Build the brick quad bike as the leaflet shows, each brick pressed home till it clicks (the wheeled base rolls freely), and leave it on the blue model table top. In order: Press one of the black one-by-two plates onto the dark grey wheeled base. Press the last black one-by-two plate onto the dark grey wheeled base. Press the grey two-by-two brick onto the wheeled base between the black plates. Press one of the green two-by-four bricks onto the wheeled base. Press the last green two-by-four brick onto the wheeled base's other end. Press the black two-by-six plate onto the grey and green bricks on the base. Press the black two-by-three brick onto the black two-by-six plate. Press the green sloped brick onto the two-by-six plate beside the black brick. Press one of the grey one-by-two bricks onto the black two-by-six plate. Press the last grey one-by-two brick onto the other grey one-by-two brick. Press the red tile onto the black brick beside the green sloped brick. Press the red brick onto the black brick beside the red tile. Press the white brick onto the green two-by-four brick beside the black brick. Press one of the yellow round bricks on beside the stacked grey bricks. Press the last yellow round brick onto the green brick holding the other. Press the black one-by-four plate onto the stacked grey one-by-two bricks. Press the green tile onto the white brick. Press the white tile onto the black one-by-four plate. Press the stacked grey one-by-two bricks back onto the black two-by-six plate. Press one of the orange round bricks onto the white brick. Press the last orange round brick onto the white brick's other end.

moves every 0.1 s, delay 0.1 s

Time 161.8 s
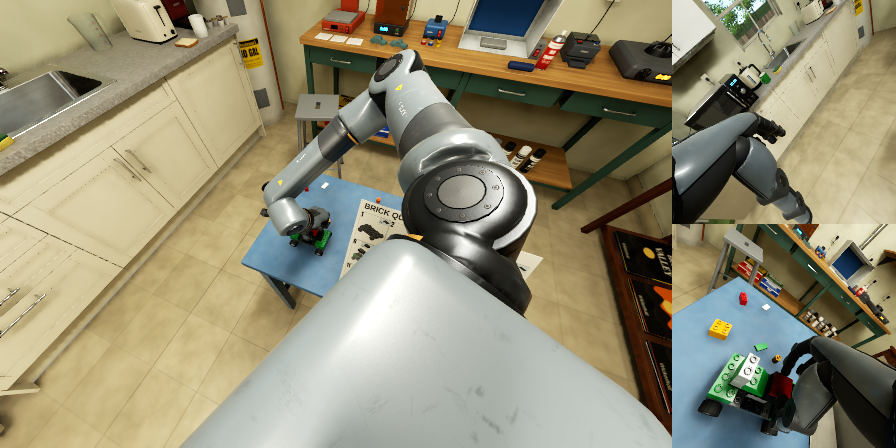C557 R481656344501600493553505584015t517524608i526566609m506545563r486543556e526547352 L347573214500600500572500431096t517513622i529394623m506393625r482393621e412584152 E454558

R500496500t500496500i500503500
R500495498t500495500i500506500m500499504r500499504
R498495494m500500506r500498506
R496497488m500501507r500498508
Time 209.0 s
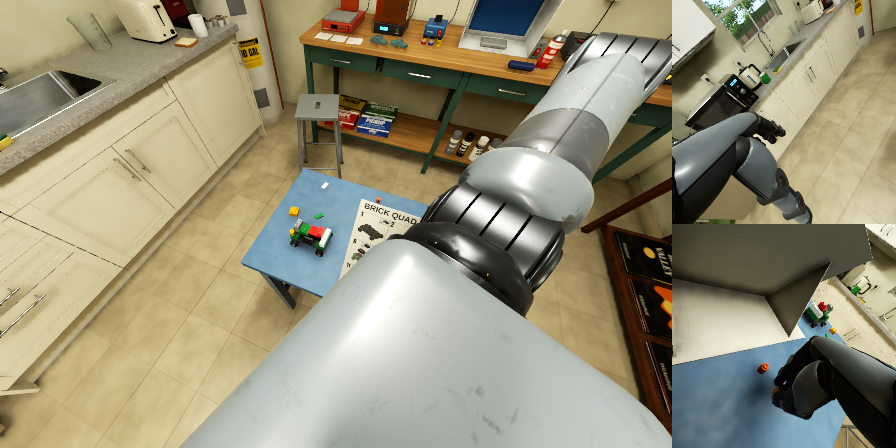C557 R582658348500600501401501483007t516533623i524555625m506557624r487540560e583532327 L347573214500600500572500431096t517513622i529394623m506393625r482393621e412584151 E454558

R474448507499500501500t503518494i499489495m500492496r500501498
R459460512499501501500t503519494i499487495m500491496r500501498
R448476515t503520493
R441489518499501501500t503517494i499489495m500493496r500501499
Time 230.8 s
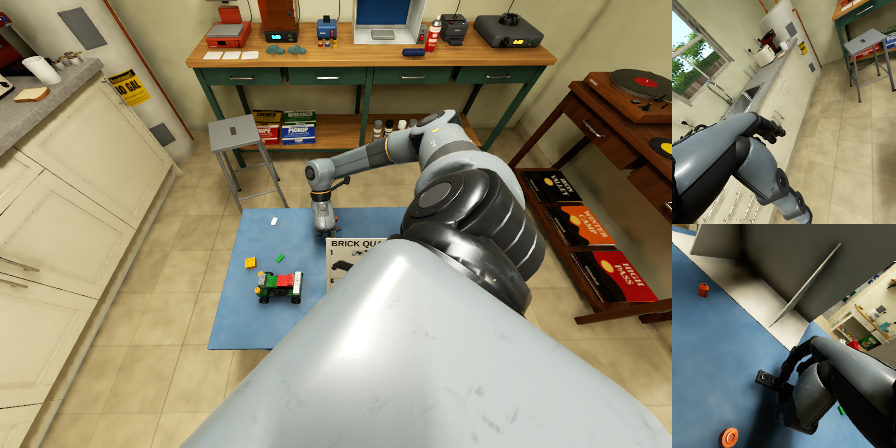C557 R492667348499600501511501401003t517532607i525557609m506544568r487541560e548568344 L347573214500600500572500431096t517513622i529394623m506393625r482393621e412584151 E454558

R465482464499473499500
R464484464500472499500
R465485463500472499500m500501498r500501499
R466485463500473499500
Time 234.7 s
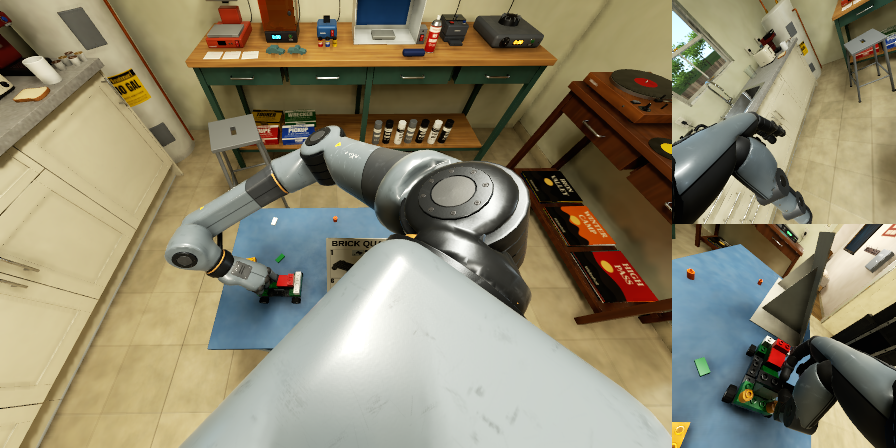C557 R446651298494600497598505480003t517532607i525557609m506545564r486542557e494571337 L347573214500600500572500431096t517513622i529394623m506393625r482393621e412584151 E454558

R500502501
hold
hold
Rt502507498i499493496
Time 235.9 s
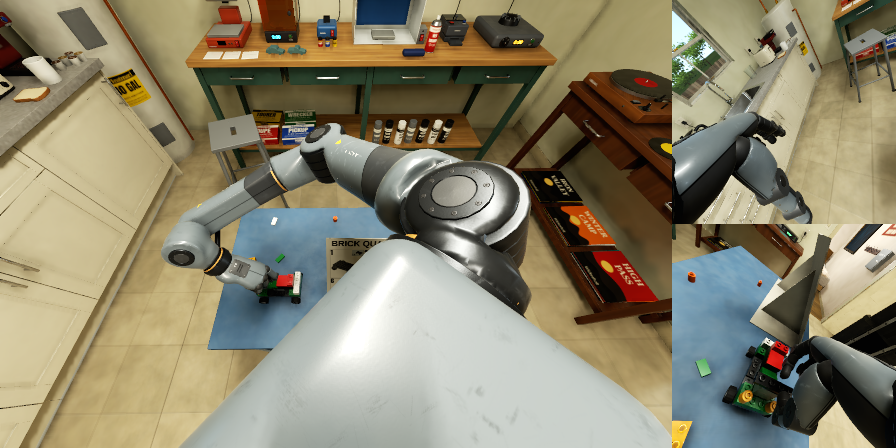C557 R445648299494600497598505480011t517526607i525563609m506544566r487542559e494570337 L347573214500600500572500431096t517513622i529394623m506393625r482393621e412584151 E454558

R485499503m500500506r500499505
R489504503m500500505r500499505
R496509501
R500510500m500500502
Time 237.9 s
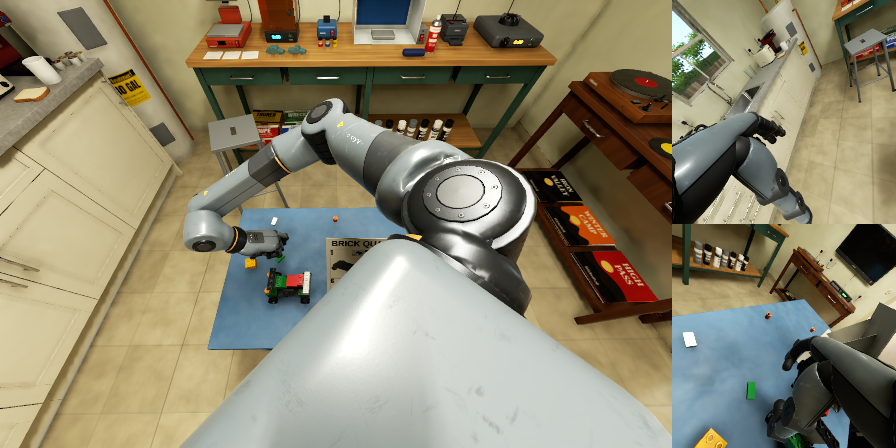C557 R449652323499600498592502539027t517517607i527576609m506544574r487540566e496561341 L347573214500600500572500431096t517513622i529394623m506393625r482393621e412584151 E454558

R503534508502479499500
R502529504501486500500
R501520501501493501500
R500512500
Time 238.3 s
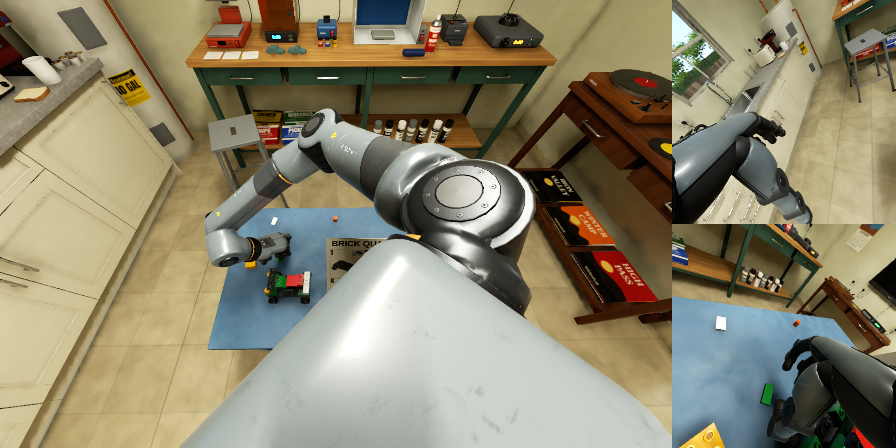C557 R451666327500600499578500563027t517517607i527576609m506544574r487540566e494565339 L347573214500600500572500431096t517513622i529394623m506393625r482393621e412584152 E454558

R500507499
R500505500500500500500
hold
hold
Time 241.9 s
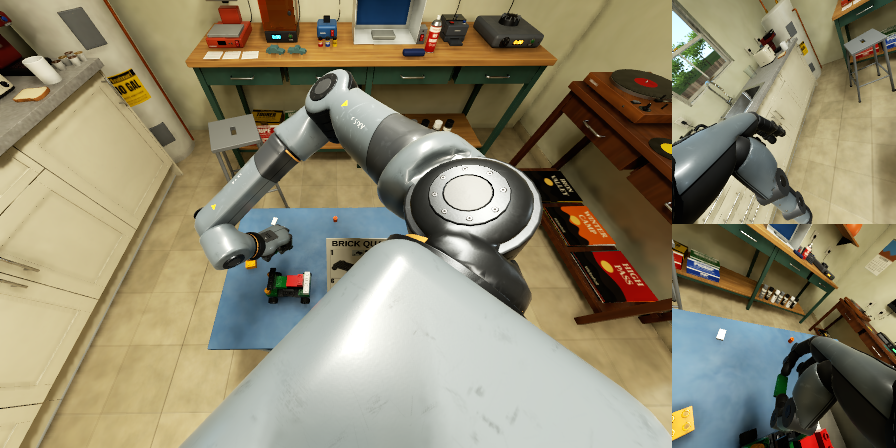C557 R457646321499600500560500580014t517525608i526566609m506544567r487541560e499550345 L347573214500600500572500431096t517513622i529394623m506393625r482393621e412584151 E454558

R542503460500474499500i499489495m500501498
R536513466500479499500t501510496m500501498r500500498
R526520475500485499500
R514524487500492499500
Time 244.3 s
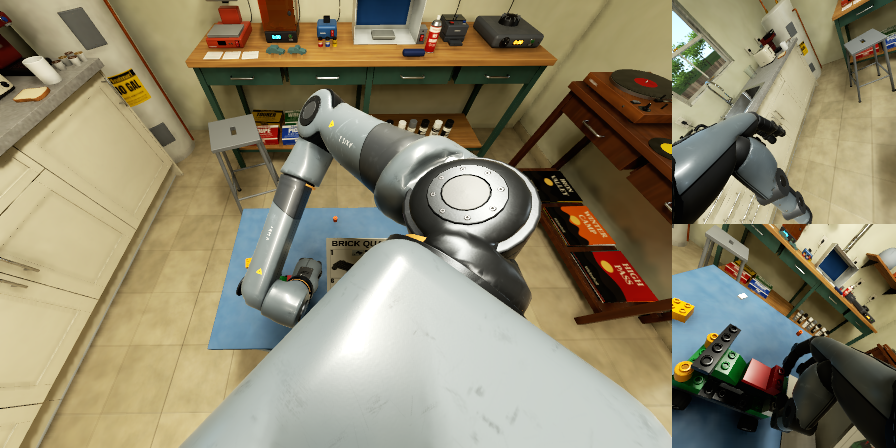C557 R478656302505600500519499598015t517525608i526566609m506545565r487542557e494558342 L347573214500600500572500431096t517513622i529394623m506393625r482393621e412584152 E454558

R500503500
hold
hold
hold
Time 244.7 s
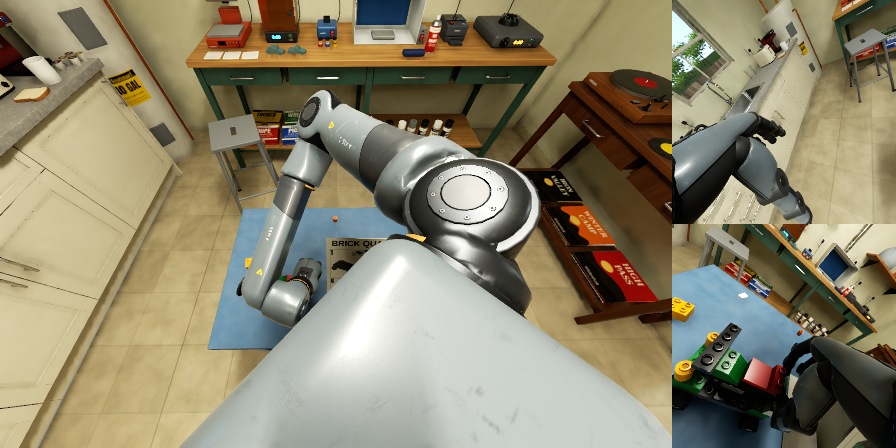C557 R478657302505600500519499598015t517525608i526566609m506545565r487542557e494558342 L347573214500600500572500431096t517513622i529394623m506393625r482393621e412584152 E454558

R501500500
R501498500t503510496m500500499r500501499
R500498500
R499498499500499500500
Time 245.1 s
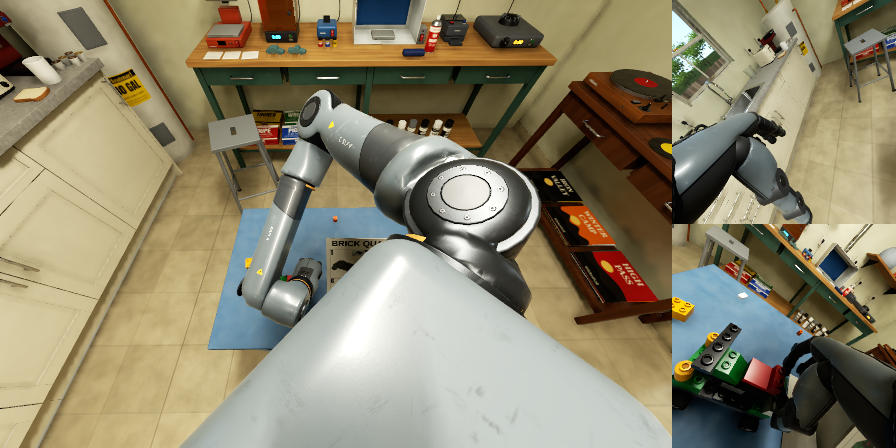C557 R478657302505600500519499598015t517525608i526566609m506545564r486542557e494558342 L347573214500600500572500431096t517513622i529394623m506393625r482393621e412584151 E454558

R499500499
R500501500
hold
R500502500
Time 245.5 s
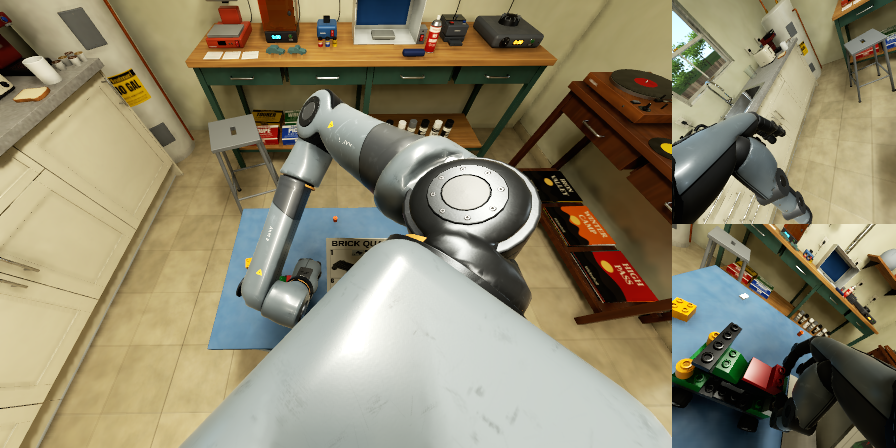C557 R477657301505600500518499598015t518525608i526566609m506545564r486543556e494558342 L347573214500600500572500431096t517513622i529394623m506393625r482393621e412584152 E454558

R500502500
R500502500
hold
hold
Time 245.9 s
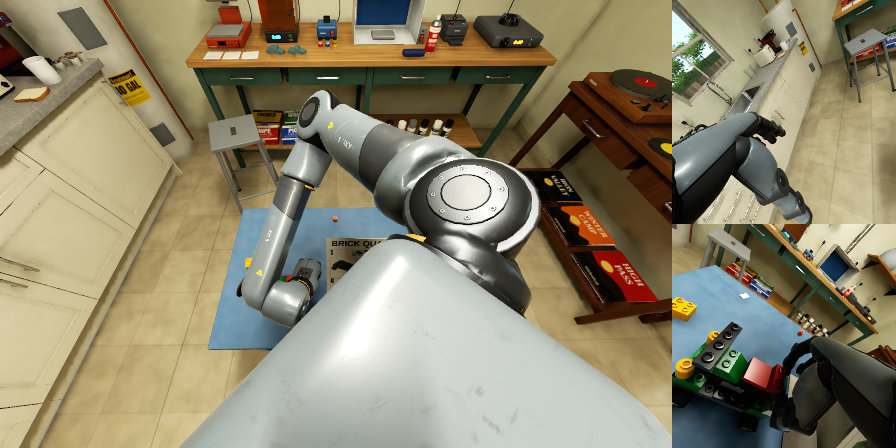C557 R477657301505600500518499598015t517525608i526566609m506545564r486543556e494558341 L347573214500600500572500431096t517513622i529394623m506393625r482393621e412584152 E454558

hold
R501500500
R501499500
R499498501
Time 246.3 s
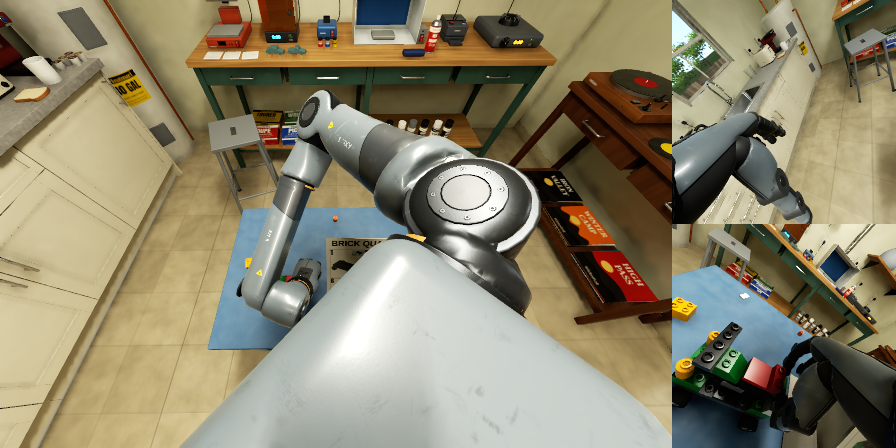C557 R477657301505600500518499598015t517525608i526566609m506545564r486543556e494558342 L347573214500600500572500431096t517513622i529394623m506393625r482393621e412584152 E454558

R498497501
R499498500500501500500
R500499500
hold
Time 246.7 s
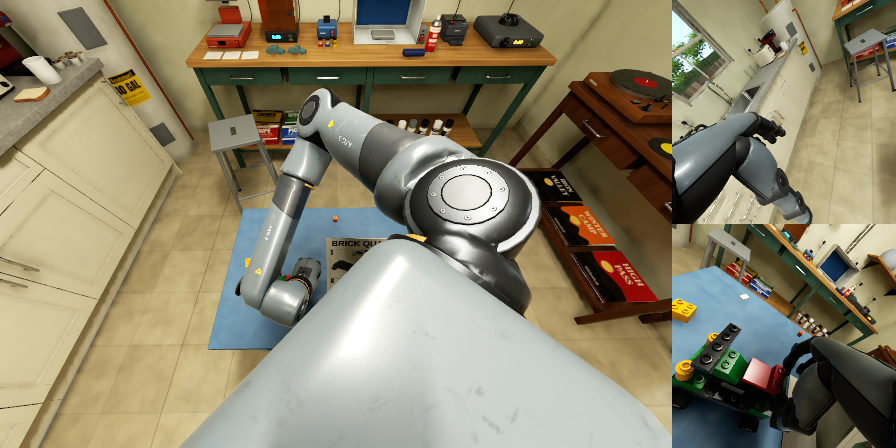C557 R477656302505600500518499598015t517525608i526566609m506545564r486543556e494557342 L347573214500600500572500431096t517513622i529394623m506393625r482393621e412584152 E454558

hold
hold
R498500500501500500500
R497500500501500499500
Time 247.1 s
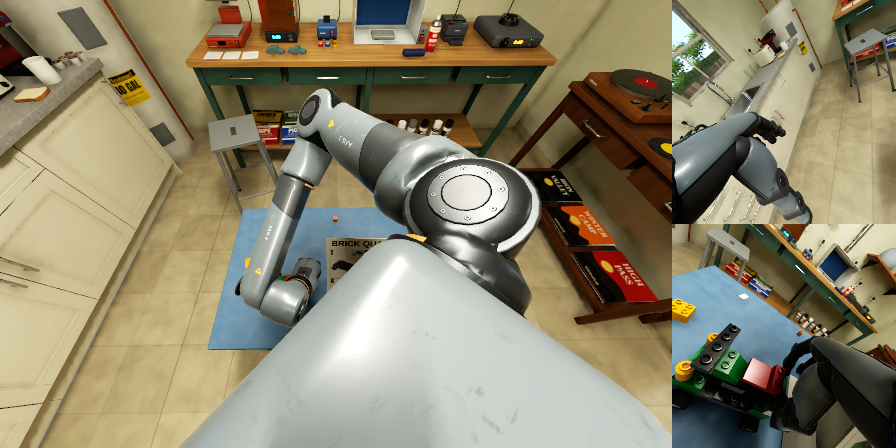C557 R477656302505600500519499598015t517525608i526566609m506545564r486543556e494557342 L347573214500600500572500431096t517513622i529394623m506393625r482393621e412584151 E454558

R498499500501500498500
hold
hold
R501501501
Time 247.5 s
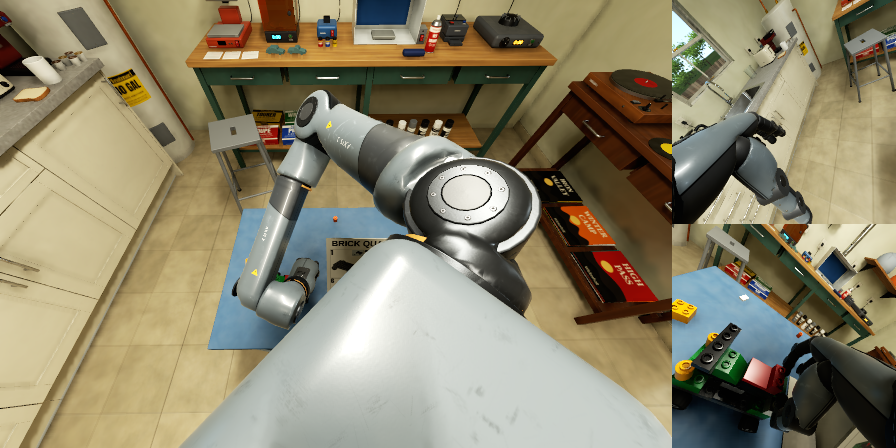C557 R476656302507600501519497598015t517525608i526566610m506545564r486543556e493558341 L347573214500600500572500431096t517513622i529394623m506393625r482393621e412584152 E454558

R501502501
R500502500
hold
R500500500
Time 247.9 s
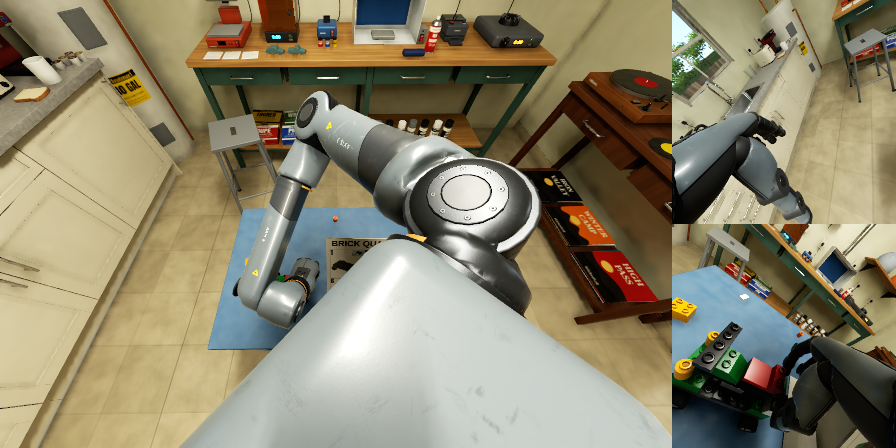C557 R476657302507600501519497598015t517525608i526566610m506545564r486543556e493558341 L347573214500600500572500431096t517513622i529394623m506393625r482393621e412584151 E454558

hold
hold
hold
R500501500
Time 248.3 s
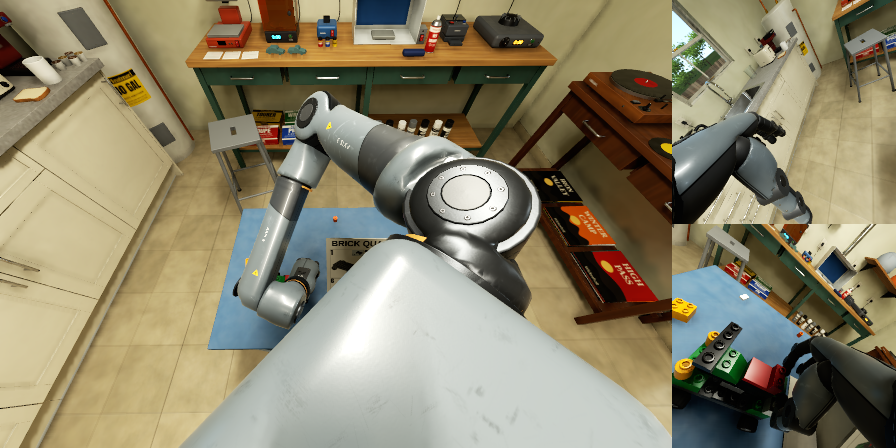C557 R476657302507600501519497598015t517525608i526566610m506545564r486543556e493558341 L347573214500600500572500431096t517513622i529394623m506393625r482393621e412584152 E454558

hold
hold
hold
R500501500
R500502500
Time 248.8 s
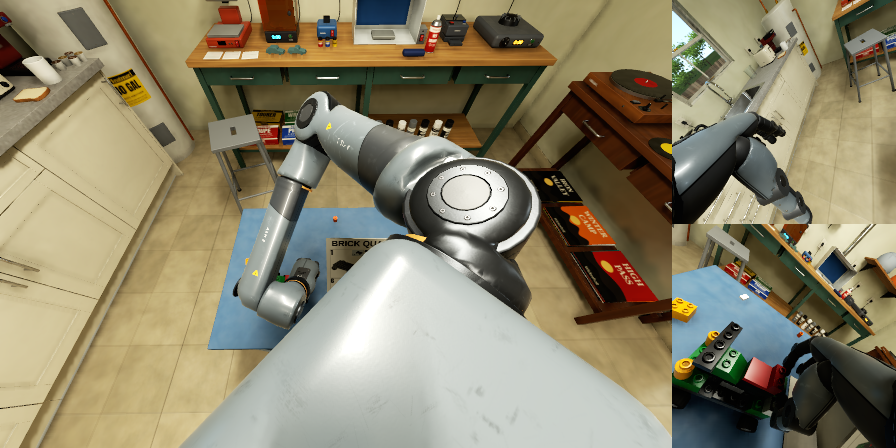C557 R476657302507600502519497598015t517525608i526566610m506545564r486543556e493558341 L347573214500600500572500431096t517513622i529394623m506393625r482393621e412584152 E454558

hold
hold
hold
R498501500
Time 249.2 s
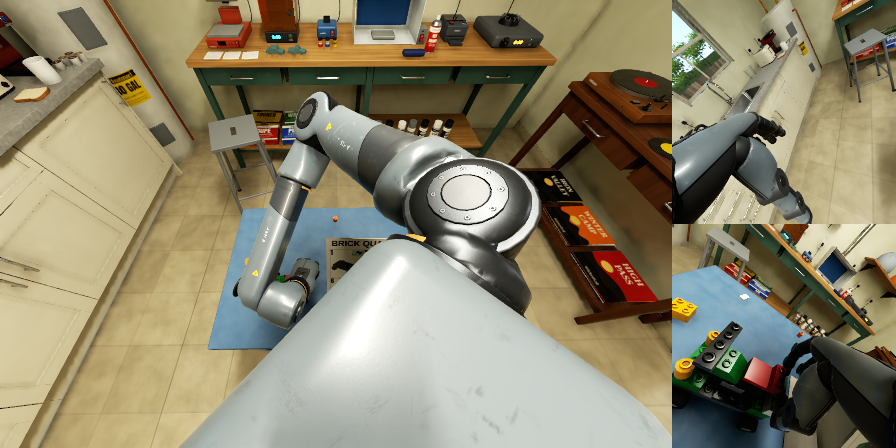C557 R476657302507600502519497598015t517525608i526566609m506545564r486543556e493558341 L347573214500600500572500431096t517513622i529394623m506393625r482393621e412584152 E454558

R495501500
R492501500
R490500500
R489500500
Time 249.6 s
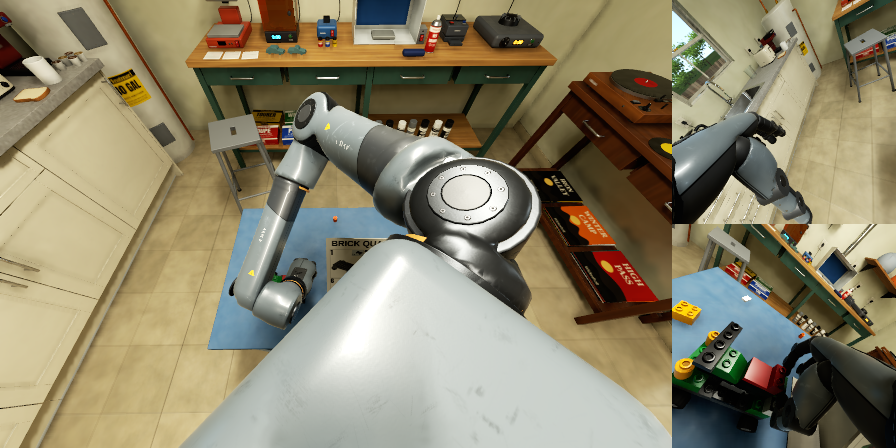C557 R474657302507600502519497598015t517525608i526566610m506545564r486543556e492558340 L347573214500600500572500431096t517513622i529394623m506393625r482393621e412584152 E454558

R490500500
R493501500
R496501500
hold
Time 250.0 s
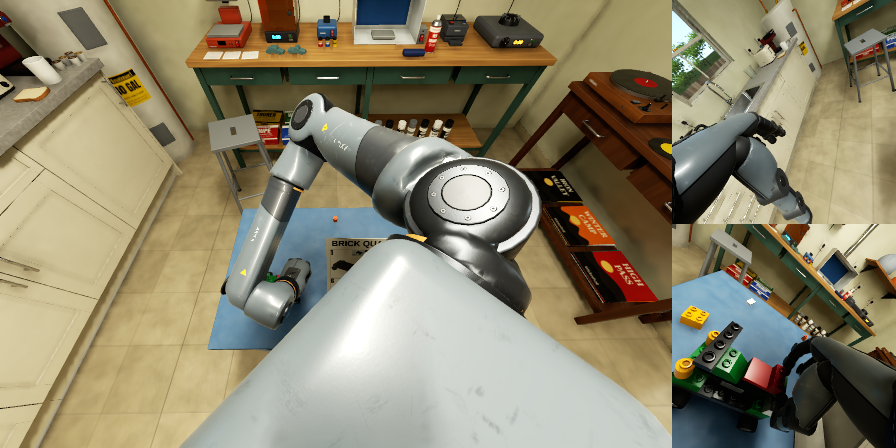C557 R470657302507600502519497598015t517525608i526566609m506545564r486543556e491558339 L347573214500600500572500431096t517513622i529394623m506393625r482393621e412584152 E454558

hold
hold
hold
hold
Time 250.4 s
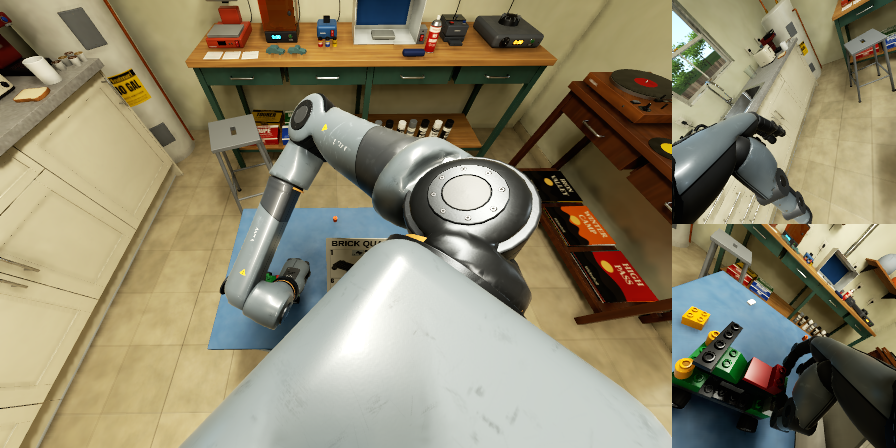C557 R470657302507600502519497598015t517525608i526566609m506545564r486543556e491558339 L347573214500600500572500431096t517513622i529394623m506393625r482393621e412584152 E454558

R500500500t501505498i500494498
R500499500t500499500i500499500
Ri500501500
R501499500t500498500i500502500
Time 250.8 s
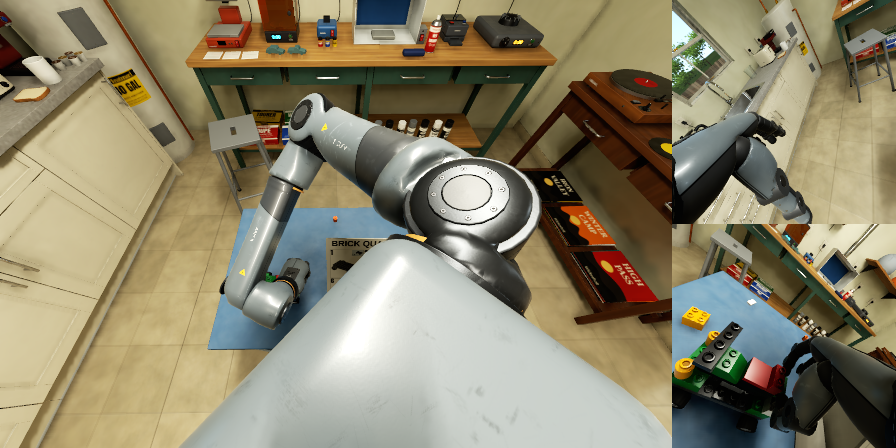C557 R470657302507600502519497598015t517524608i526566610m506545564r486543556e491558339 L347573214500600500572500431096t517513622i529394623m506393625r482393621e412584151 E454558

R501498500t500497500i500503500
R500497500t500494500i501507500m500499504r500499503
R500496496i501507500m500499507r500499505
R501497491500500499500m500498507r500499505
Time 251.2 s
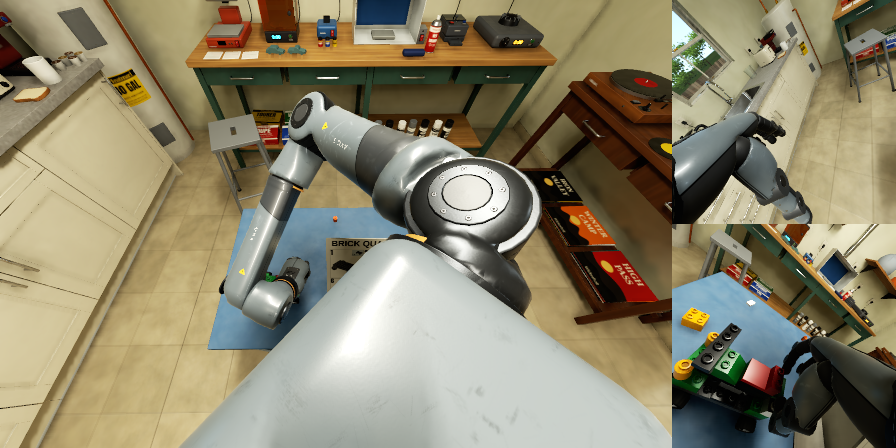C557 R470656302507600502519497598020t517521608i526569610m506545564r486543557e491557340 L347573214500600500572500431096t517513622i529394623m506393625r482393621e412584152 E454558

R502499485500500493500i500502499m500500506r500499505
R501501481500500487500t500500499m500500504r500499505
R500504486500500489500m500501503r500499504
R500507495m500500502r500499503
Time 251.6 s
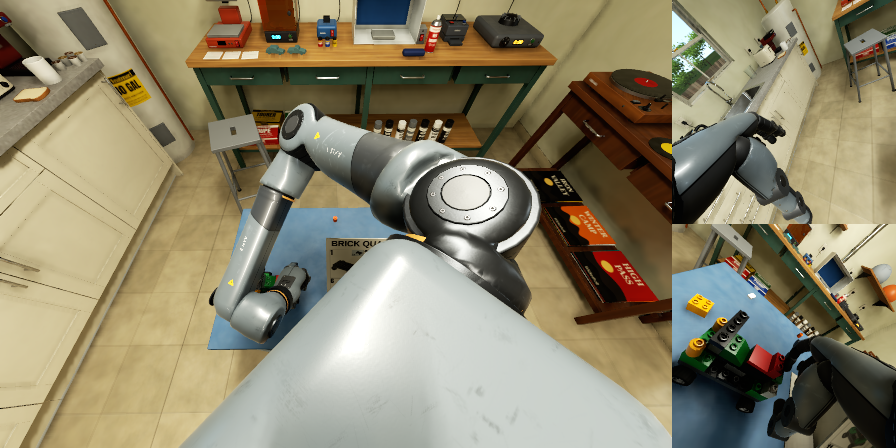C557 R471656295518598502518495598025t517518608i526574609m506544573r487541564e486560336 L347573214500600500572500431096t517513622i529394623m506393625r482393621e412584152 E454558

R501507500
R501507500i500500501
R501506500
Ri500501503
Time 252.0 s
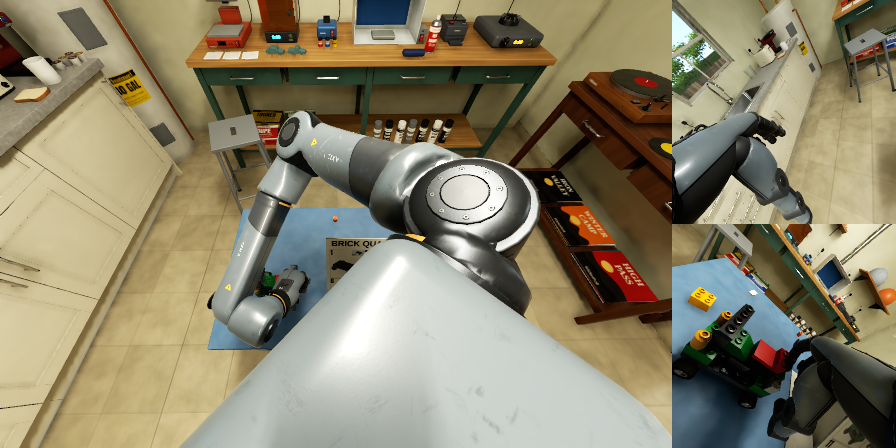C557 R470657295520598503518494598025t517518607i526574607m506544575r487540566e485563334 L347573214500600500572500431096t517513622i529394623m506393625r482393621e412584152 E454558

hold
Ri500501502
hold
R500499500i500500499
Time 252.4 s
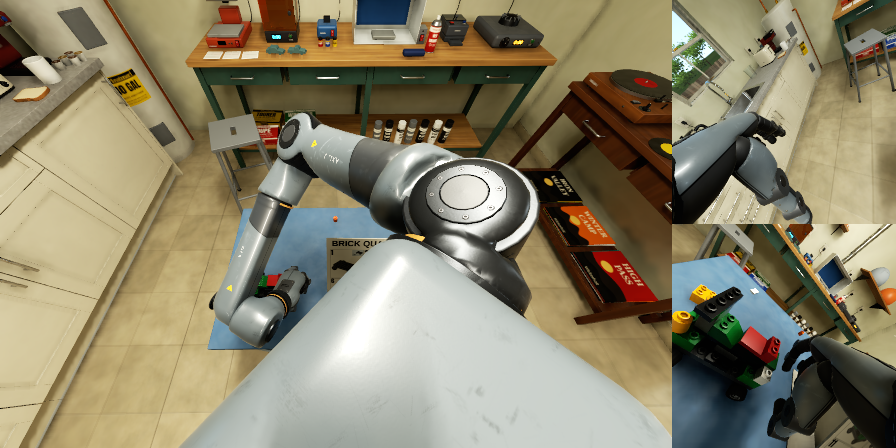C557 R471659295520598502518494598025t517518607i527575610m506544575r487540566e485563334 L347573214500600500572500431096t517513622i529394623m506393625r482393621e412584151 E454558

R500498500i500499499
hold
R500498500
R500498500
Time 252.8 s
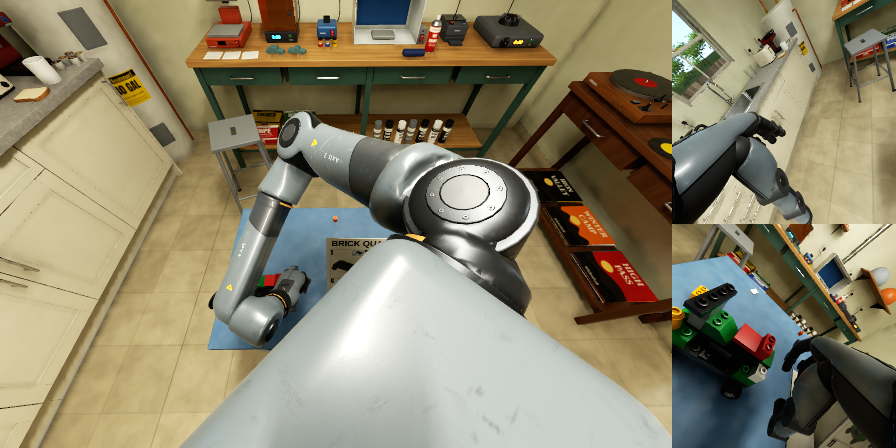C557 R471658295520598502518495598025t517518607i526574609m506544575r487540566e485563334 L347573214500600500572500431096t517513622i529394623m506393625r482393621e412584152 E454558

R500498500
R500498500
R500498500
hold
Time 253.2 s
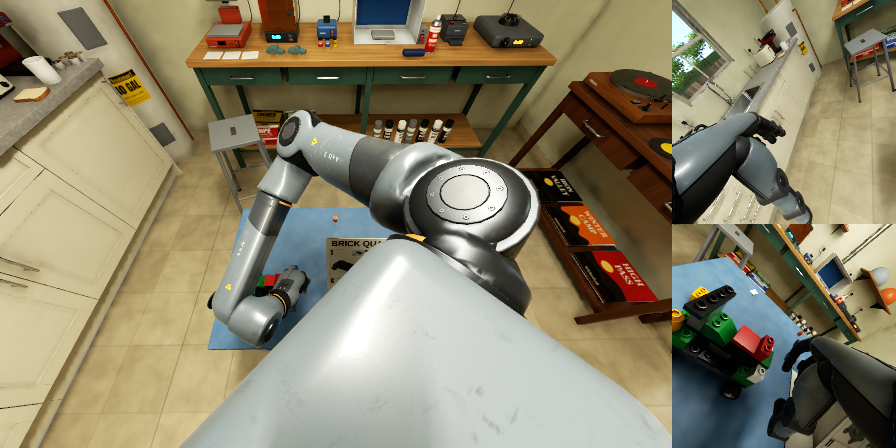C557 R471657295520598502518495598025t517518607i526574609m506544575r487540566e485562334 L347573214500600500572500431096t517513622i529394623m506393625r482393621e412584152 E454558

R500499500
hold
R500499500
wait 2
R501499501i500501500
R501494501t500499501i500502500
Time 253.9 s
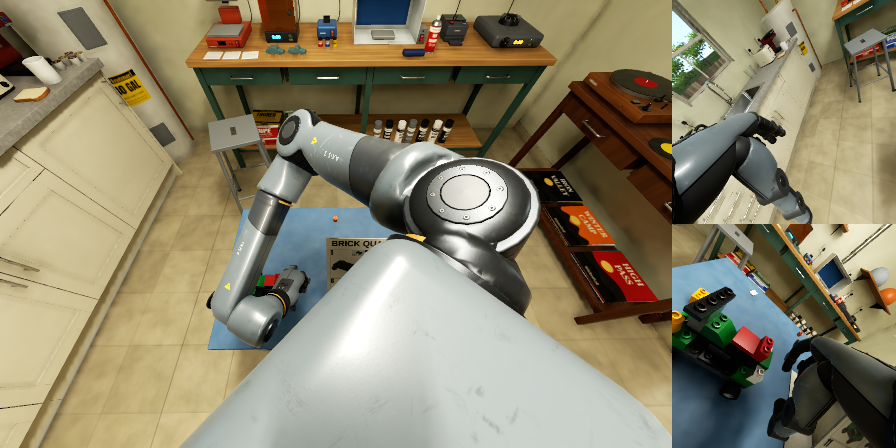C557 R471657295520598502518495598025t517518607i526574609m506544575r487540566e485562334 L347573214500600500572500431096t517513622i529394623m506393625r482393621e412584152 E454558

R500487501e497487502
R498477503t500499500e495475504
R496473509e500471508
R489484526499502502500
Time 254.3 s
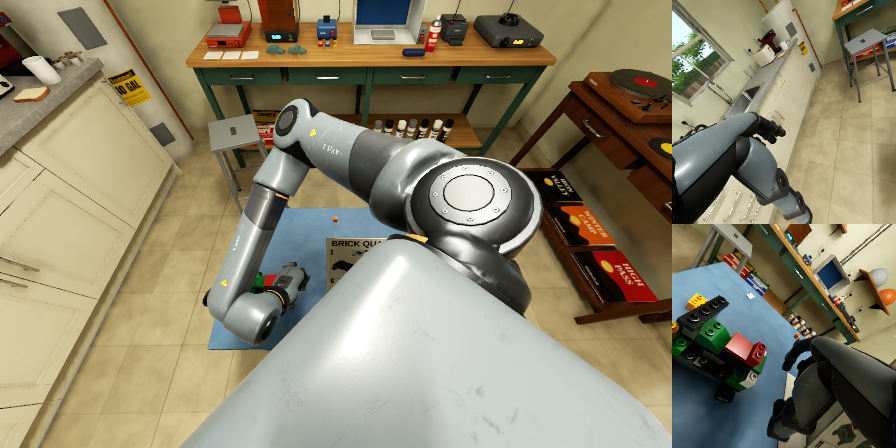C557 R470651296520598502518495598027t517517608i527576609m506544575r487540566e484556335 L347573214500600500572500431096t517513622i529394623m506393625r482393621e412584151 E454558

R482499544499504503500
R478509553500505504500
R477512555500505505500
R477513555500505505500e519501510
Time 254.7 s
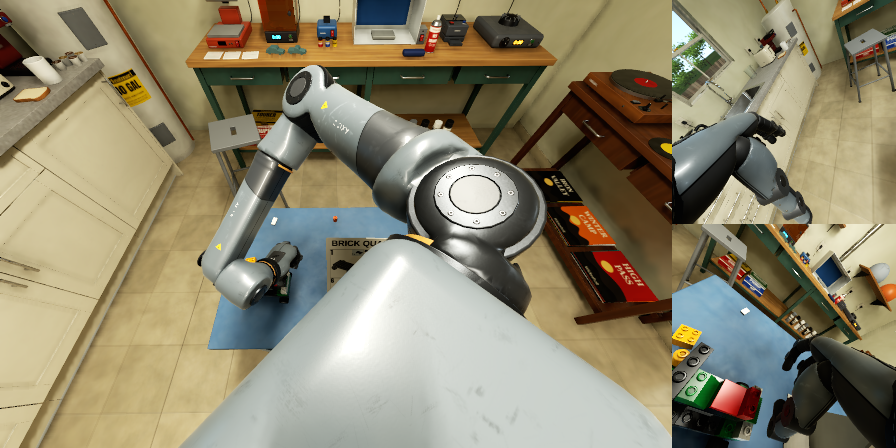C557 R464649311516599500523496597027t517517607i527576609m506544575r487540566e491548341 L347573214500600500572500431096t517513622i529394623m506393625r482393621e412584152 E454558

R478513554500505505500e519505509
R478514554501505505500
R478514554501505505500
R478514553501505506500
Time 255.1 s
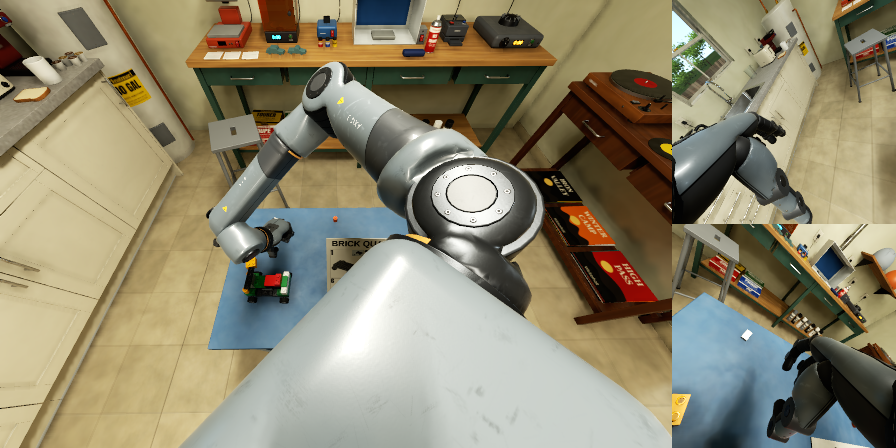C557 R454655335510600499531498595027t517517607i527576609m506544575r487540566e498549345 L347573214500600500572500431096t517513622i529394623m506393625r482393621e412584152 E454558

R479513550501505506500
R482513544501504505500
R484513536500503504500
R488514526500502503500
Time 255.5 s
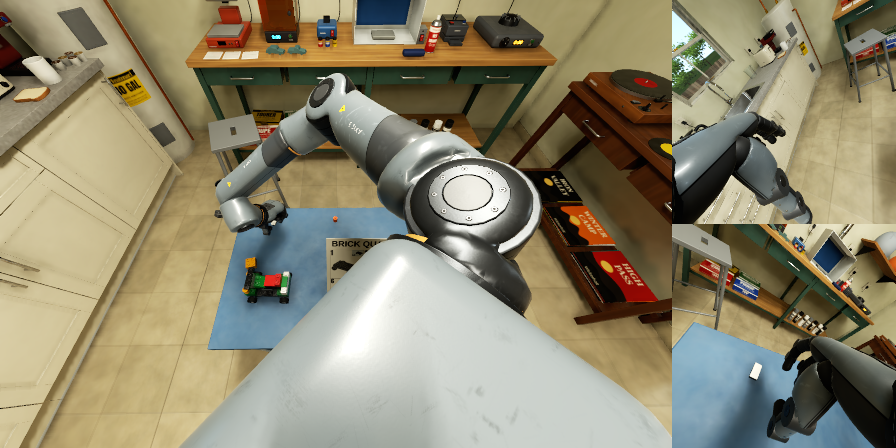C557 R445661356503600500538499593027t517517607i527576609m506544575r487540566e498554344 L347573214500600500572500431096t517513622i529394623m506393625r482393621e413584151 E454558

R492514517
R496512509
R498508503
R499506499
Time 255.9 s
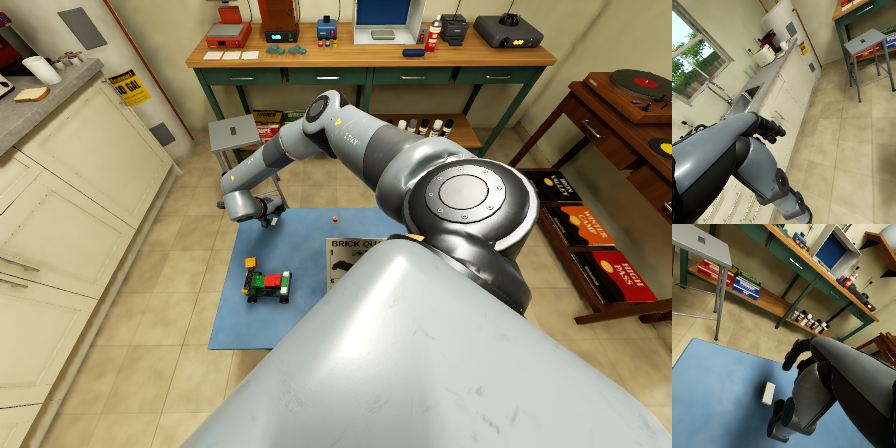C557 R441667365500600499539500592027t517517607i527576609m506544575r487540566e496559342 L347573214500600500572500431096t517513622i529394623m506393625r482393621e412584151 E454558

R500504499
R500502500
R500501500
hold
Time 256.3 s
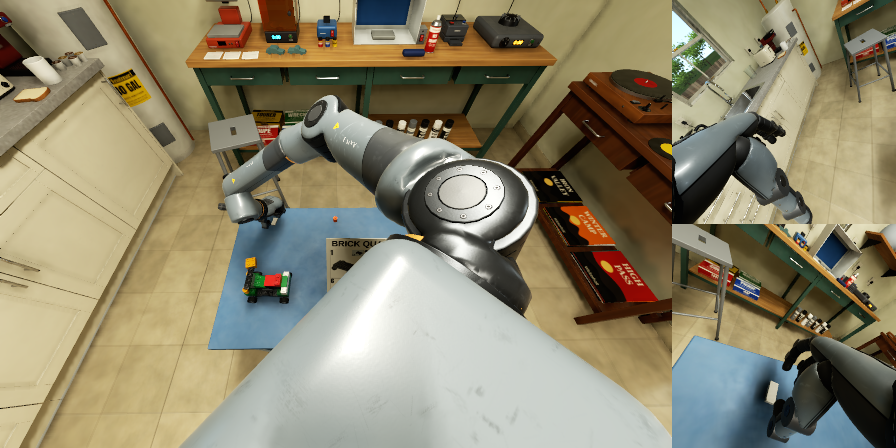C557 R441669365500600500539500592027t517517607i527576609m506544575r487540566e496560342 L347573214500600500572500431096t517513622i529394623m506393625r482393621e412584151 E454558

hold
hold
R501509500501501500500
R502517500
R501519499
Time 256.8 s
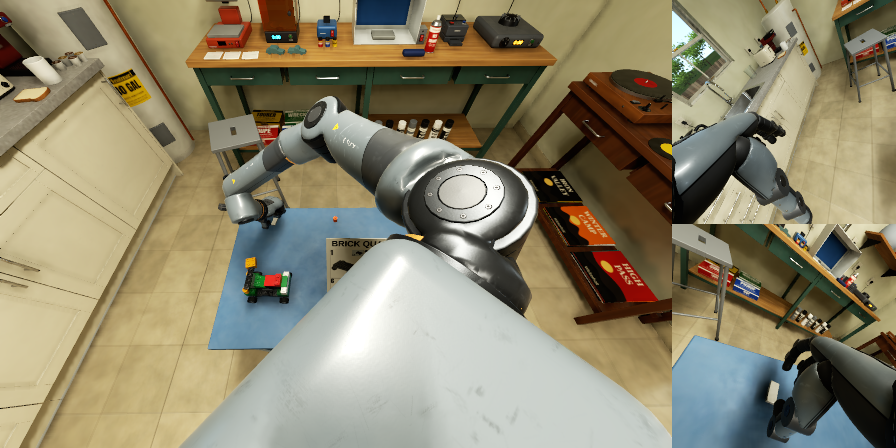C557 R440669365500600500539500592027t517517607i527576609m506544575r487540566e495561341 L347573214500600500572500431096t517513622i529394623m506393625r482393621e412584152 E454558

R500515500
R500509500
R501505500
R501502500
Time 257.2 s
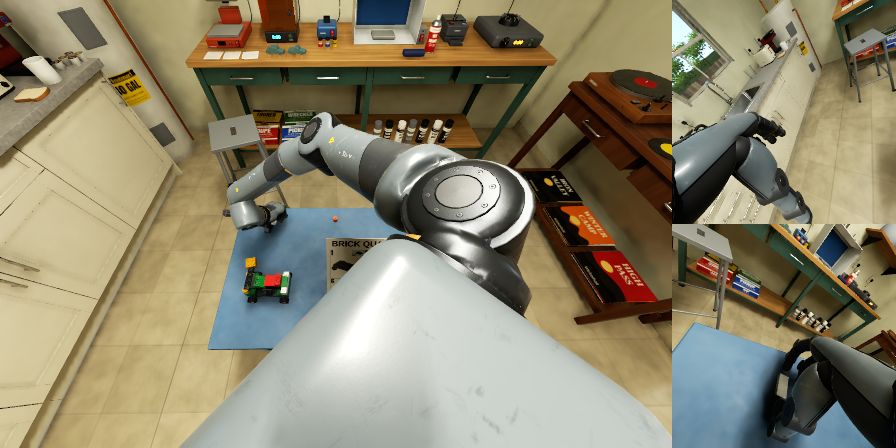C557 R441677365500600500540500592027t517517607i527576609m506544575r487540566e494566338 L347573214500600500572500431096t517513622i529394623m506393625r482393621e413584151 E454558

hold
hold
Rt500505500i499495500
R500500500
hold
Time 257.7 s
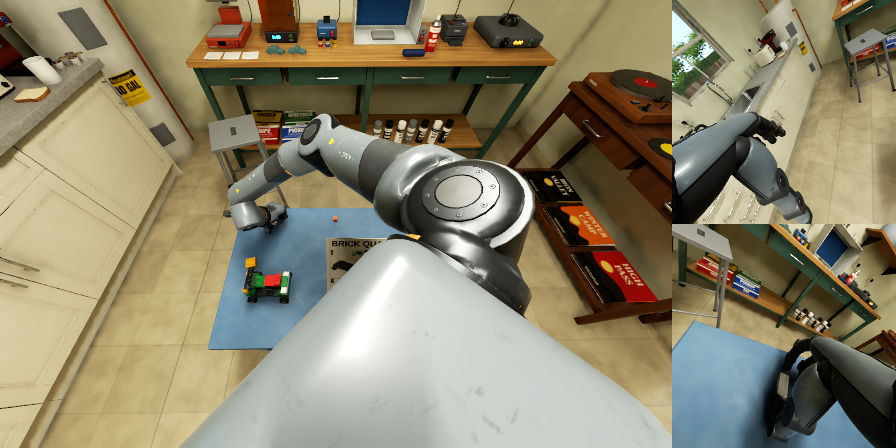C557 R441677365500600501540499592027t517517607i527576609m506544575r487540566e494566338 L347573214500600500572500431096t517513622i529394623m506393625r482393621e412584152 E454558

Ri500495500
Rt500502500i500495500
Ri500495500
Rt500503500i500495500
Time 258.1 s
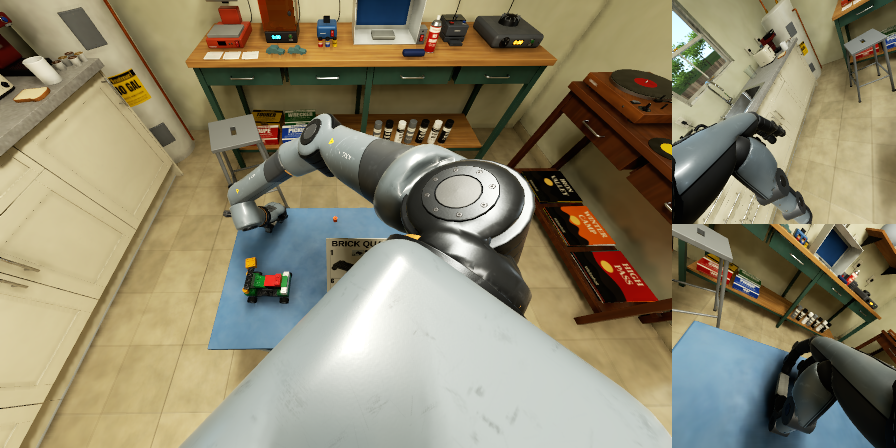C557 R441677365500600501540499592018t517522607i526568609m506544575r487540566e494566338 L347573214500600500572500431096t517513622i529394623m506393625r482393621e412584151 E454558

Rt500500499i500499500
Rt501504499i500496498m500500498r500500498
Rt501508498i500493496m500500497r500500497
R500496500t501509498i499492496
R500489500t501510498i499490496m500500497r500500497
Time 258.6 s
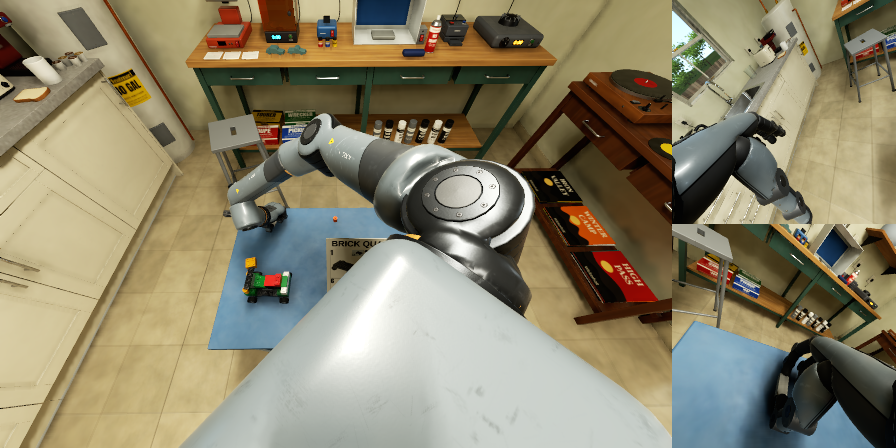C557 R441677365500600500540500592015t517524607i526566609m506544573r487540565e494566338 L347573214500600500572500431096t517513622i529394623m506393625r482393621e412584152 E454558

R500481497t501510497m500500497r500500497
R500474490i499489496m500500497
R499470477500498500500m500500497r500500497
R498472461500496500500
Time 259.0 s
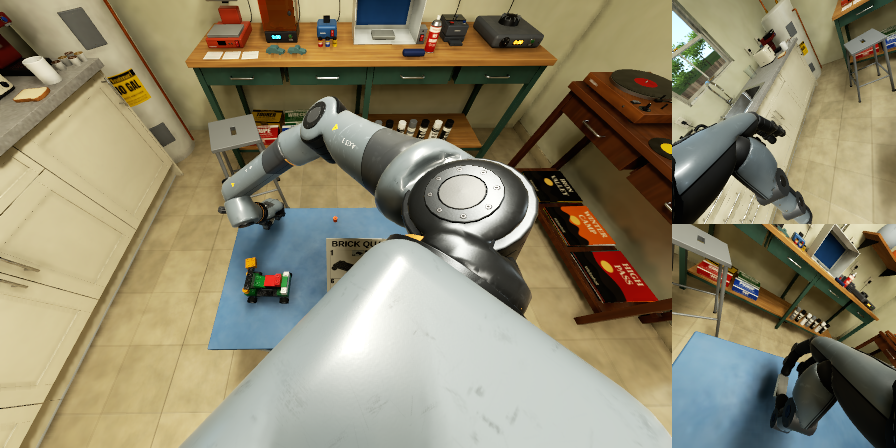C557 R441668362500600501540499592014t517524608i526566609m506544569r487540561e495561341 L347573214500600500572500431096t517513622i529394623m506393625r482393621e412584151 E454558

R497475450499495500500m500500497r500501497
R497477445499495499500
R497478443500495499500m500500497r500501498
R497479443500495500500
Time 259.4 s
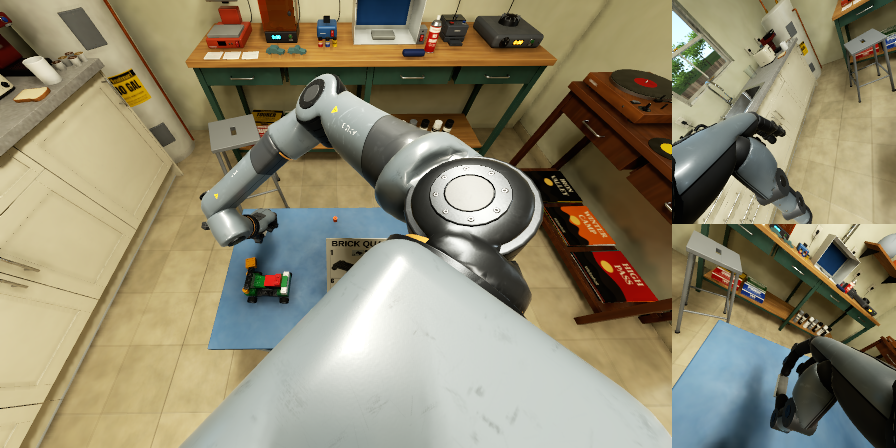C557 R440657341500600500533500594014t517524608i526566609m506544566r487541558e494552343 L347573214500600500572500431096t517513622i529394623m506393625r482393621e412584151 E454558

R497480444499495500500
R497481444499495499500m500501499r500501499
R497482449500495499500
R498486455500496500500
